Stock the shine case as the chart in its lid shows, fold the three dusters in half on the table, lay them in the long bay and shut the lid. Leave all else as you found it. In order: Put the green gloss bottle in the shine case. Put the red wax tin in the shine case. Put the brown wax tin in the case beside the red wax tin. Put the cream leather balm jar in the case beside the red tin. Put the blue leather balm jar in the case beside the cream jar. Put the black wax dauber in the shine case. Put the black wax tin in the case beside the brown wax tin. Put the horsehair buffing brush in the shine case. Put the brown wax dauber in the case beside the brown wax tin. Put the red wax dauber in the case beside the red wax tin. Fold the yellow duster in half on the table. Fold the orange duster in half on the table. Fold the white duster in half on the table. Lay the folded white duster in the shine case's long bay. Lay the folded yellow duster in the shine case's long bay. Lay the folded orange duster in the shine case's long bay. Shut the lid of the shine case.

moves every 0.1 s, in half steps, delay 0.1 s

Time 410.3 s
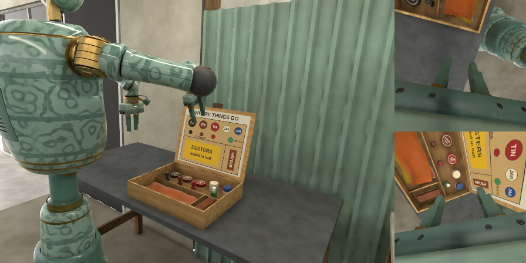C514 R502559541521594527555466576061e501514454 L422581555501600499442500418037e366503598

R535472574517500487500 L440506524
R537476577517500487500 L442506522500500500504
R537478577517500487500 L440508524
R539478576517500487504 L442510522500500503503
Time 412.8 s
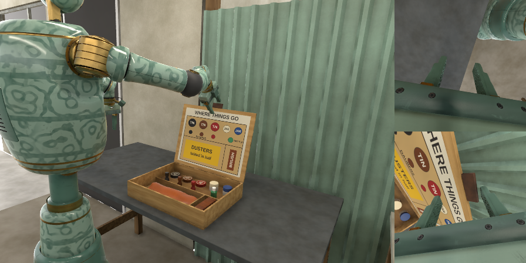C514 R523553586539575554544433560073e491518484 L391585568500600499442500418050e333505605

R510518513
R507514509
R505510506
hold
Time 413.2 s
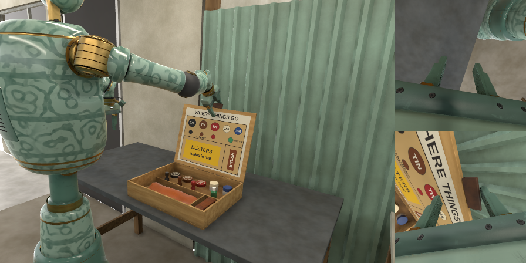C514 R525558589539574554544433560073e489519488 L391585568500600499442500418050e333505605

R500500500
hold
hold
R498496497500500500495
R495494494501500502492
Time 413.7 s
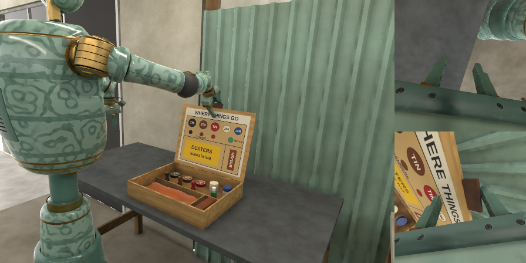C514 R525558589539574554543433560068e489519488 L391585568500600499442500418050e333505605

R491494489
R489494486500500500496
R488492481
R487492480500500500495
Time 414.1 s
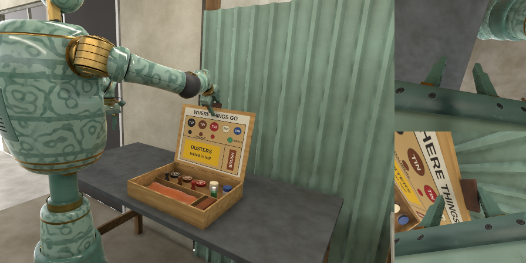C514 R524557587539574554544433560062e490520486 L391585568500600499442500418050e333505605

R484490479
R483492478500500500496
R483490475
R482492473500500500496
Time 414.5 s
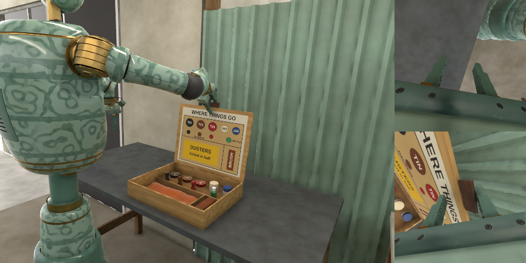C514 R520555583539574555544433560053e493520481 L391585568500600499442500418050e333505605

R481492472
R479494473498500501496
R480494475
R480494475500500500497
